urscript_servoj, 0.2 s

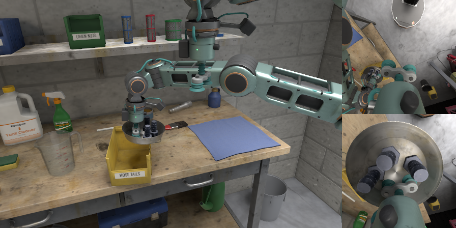R joints 110 -6 -9 32 -42 -68 8, 742 -146 1075, 8 6 -100, -57 82 1, 0. L joints 158 -11 50 75 56 -78 -5, 458 -34 1326, 0 0 -100, 0 100 0, 40. Torso joints 717. Camera 276 440 1493, 44 -80 -42, -88 -47 -3
servoj([1.9118, -0.1013, -0.1638, 0.5503, -0.7301, -1.1949, 0.1438]) # right
rq_move(255) # right
servoj([2.7645, -0.1869, 0.8723, 1.3040, 0.9778, -1.3629, -0.0922]) # left
rq_move(0) # left
set_torso([0.717])

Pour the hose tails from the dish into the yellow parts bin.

servoj([1.8614, -0.1189, -0.1032, 0.4547, -0.6516, -1.2410, 0.1194]) # right
servoj([2.7651, -0.1868, 0.8744, 1.3049, 0.9786, -1.3623, -0.0910]) # left
